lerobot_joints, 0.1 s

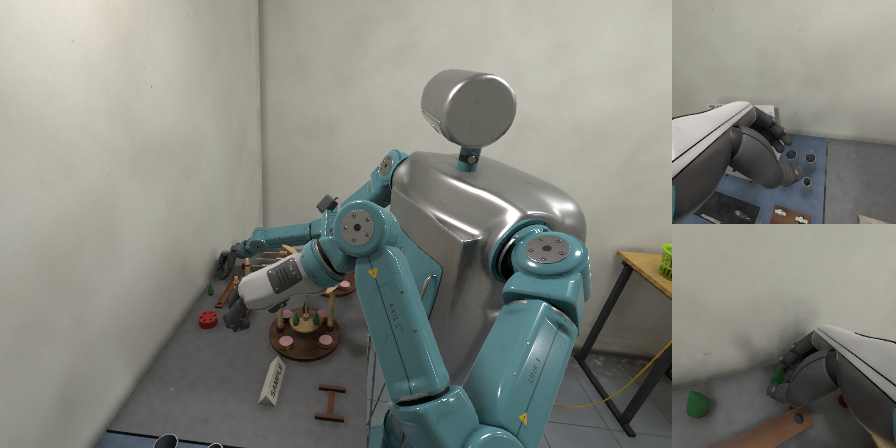R joints 22 32 4 48 13 -31 64, 520 -580 20, 44 17 -88, 37 -93 0, 15, tips 16 31 125, 21 62 125, 4 60 126. L joints 62 35 -34 128 50 -105 83, 460 131 428, 11 -46 -88, -97 -24 0, 31, tips 15 -23 125, 22 -69 125, 4 -70 125. Torso joints 414. Base. Camera 500 549 784, -31 -84 -44, -95 31 7
{"right_j1.pos": 22.2, "right_j2.pos": 32.0, "right_j3.pos": 4.0, "right_j4.pos": 48.4, "right_j5.pos": 13.0, "right_j6.pos": -31.0, "right_j7.pos": 64.2, "right_grip.pos": 16, "right_thumb_x.pos": 15.7, "right_thumb_y.pos": 31.1, "right_thumb_z.pos": 124.7, "right_index_x.pos": 21.1, "right_index_y.pos": 61.9, "right_index_z.pos": 125.3, "right_middle_x.pos": 3.9, "right_middle_y.pos": 60.3, "right_middle_z.pos": 125.6, "left_j1.pos": 61.5, "left_j2.pos": 35.0, "left_j3.pos": -33.5, "left_j4.pos": 128.3, "left_j5.pos": 49.5, "left_j6.pos": -104.6, "left_j7.pos": 82.8, "left_grip.pos": 33, "left_thumb_x.pos": 15.1, "left_thumb_y.pos": -23.2, "left_thumb_z.pos": 124.6, "left_index_x.pos": 21.5, "left_index_y.pos": -69.5, "left_index_z.pos": 125.0, "left_middle_x.pos": 4.3, "left_middle_y.pos": -69.8, "left_middle_z.pos": 125.2, "t1.pos": 414.3, "forward.pos": 0.0, "left.pos": 0.0, "turn_left.pos": 0.0}

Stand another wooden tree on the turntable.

{"right_j1.pos": 21.9, "right_j2.pos": 33.8, "right_j3.pos": 2.8, "right_j4.pos": 49.3, "right_j5.pos": 19.2, "right_j6.pos": -32.0, "right_j7.pos": 60.2, "right_grip.pos": 0, "right_thumb_x.pos": 15.6, "right_thumb_y.pos": 35.7, "right_thumb_z.pos": 123.3, "right_index_x.pos": 21.1, "right_index_y.pos": 58.8, "right_index_z.pos": 124.4, "right_middle_x.pos": 3.9, "right_middle_y.pos": 57.1, "right_middle_z.pos": 124.8, "left_j1.pos": 61.6, "left_j2.pos": 34.9, "left_j3.pos": -33.5, "left_j4.pos": 128.4, "left_j5.pos": 49.5, "left_j6.pos": -104.6, "left_j7.pos": 82.9, "left_grip.pos": 33, "left_thumb_x.pos": 15.2, "left_thumb_y.pos": -22.6, "left_thumb_z.pos": 124.6, "left_index_x.pos": 21.5, "left_index_y.pos": -70.0, "left_index_z.pos": 125.0, "left_middle_x.pos": 4.3, "left_middle_y.pos": -69.8, "left_middle_z.pos": 125.1, "t1.pos": 414.3, "forward.pos": -0.1, "left.pos": -0.2, "turn_left.pos": 0.0}
